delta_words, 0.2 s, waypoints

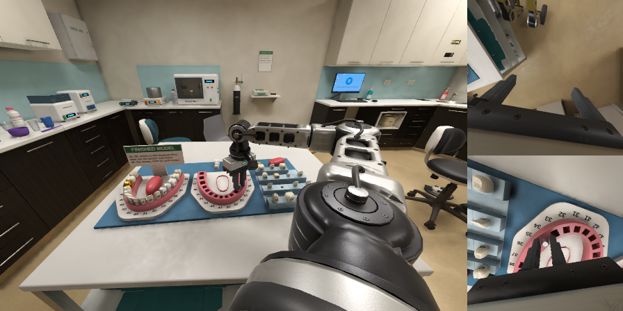R 21 368 461, 0 100 0, -79 0 -61, 20. L -444 44 -166, 0 100 0, -53 0 -85, 110. Base. Head -58 28. Camera 1284, 0 47 88, 100 0 0

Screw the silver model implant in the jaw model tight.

R right 0 ccw 6 close 10 L right 0 B500500500 E500500
